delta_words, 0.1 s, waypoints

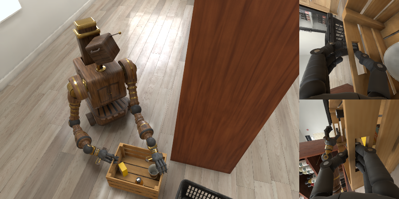R -267 1514 752, 92 33 -21, -32 95 8, 0, tips 0 -6 144, 23 2 146, 0 8 148, -23 4 146. L 87 1506 648, 35 41 -84, -32 90 31, 31, tips 0 25 144, 23 -23 146, 0 -23 146, -23 -23 146. Camera 1715, 0 74 68, 100 0 0

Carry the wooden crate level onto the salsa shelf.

R right 1 tipaway 0t500502500i500500500m500496499r500499500 L right 7 near 16 tipaway 1 cw 1 tipright 1 open 1t500500500i500500500m500500500r500499500
